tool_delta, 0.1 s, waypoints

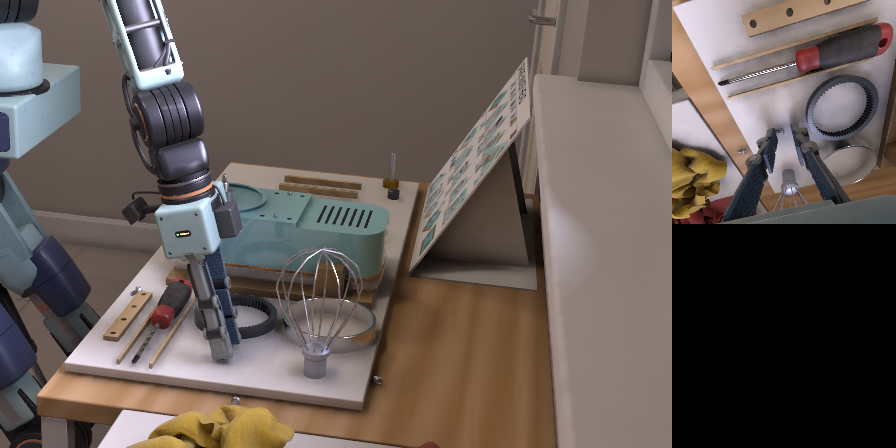R -100 604 1189, 25 97 -3, 15 -1 99, 26. Base. Camera 1366, 2 35 93, 100 -6 0

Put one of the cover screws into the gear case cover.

R500500499500500500500 B500500500
